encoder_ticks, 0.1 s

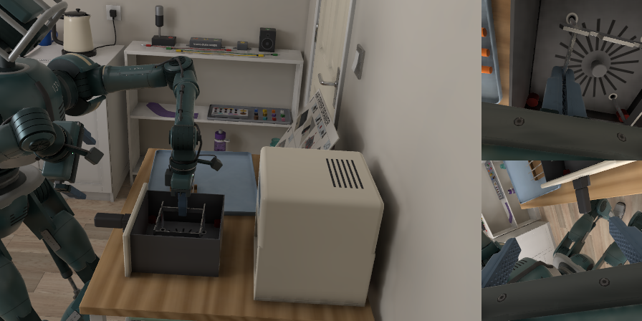R joints 92 59 -67 101 -47 87 -149, 409 -171 1079, -14 70 -70, 27 -65 -71, 110. L joints 102 22 -110 87 103 -75 -95, 495 84 864, 0 0 -100, 40 -91 0, 2. Torso joints 314. Base. Camera 1090 -911 1587, -36 82 -44, 90 43 5
3091,2725,1285,3192,1518,3037,349,110,3210,2304,794,3040,3215,1190,966,2,314,0,0,2048

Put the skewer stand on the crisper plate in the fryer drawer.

3091,2725,1285,3192,1519,3037,349,110,3196,2302,790,3039,3203,1202,969,0,314,0,0,2048
